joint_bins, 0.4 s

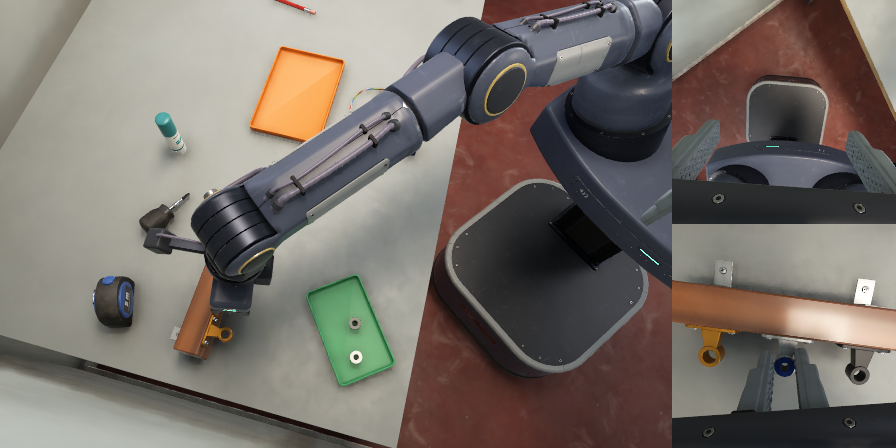R joints 2 73 -3 20 -24 78 39, 726 -281 74, 13 -11 -98, -64 -76 0, 18. L joints -45 18 -7 85 -13 90 40, 374 44 330, 0 0 -100, 0 -100 0, 110. Torso joints 477. Camera 731 -62 743, -24 -29 -93, -79 61 2

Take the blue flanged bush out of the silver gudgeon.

128 127 128 127 128 130 128 38 128 128 128 128 128 128 128 255 128
